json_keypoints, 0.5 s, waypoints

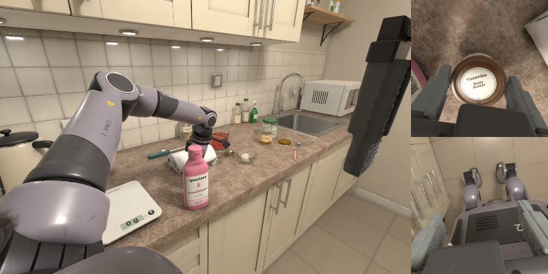R 274 52 1272, 0 0 -100, 0 -100 0, 94. L 423 568 968, -13 13 -98, 71 70 0, 71. Camera 113 75 1333, 55 75 -37, 81 -59 0
{"right": {"points": [274.2, 51.8, 1392.5, 274.3, 109.0, 1272.6, 274.3, -5.0, 1272.3]}, "left": {"points": [438.1, 551.6, 1086.4, 455.1, 599.5, 968.6, 390.5, 535.7, 968.3]}}

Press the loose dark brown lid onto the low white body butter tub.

{"right": {"points": [274.2, 51.7, 1392.3, 274.3, 109.0, 1272.4, 274.3, -5.0, 1272.2]}, "left": {"points": [438.9, 550.8, 1101.5, 462.8, 605.5, 983.8, 384.7, 528.3, 983.3]}}
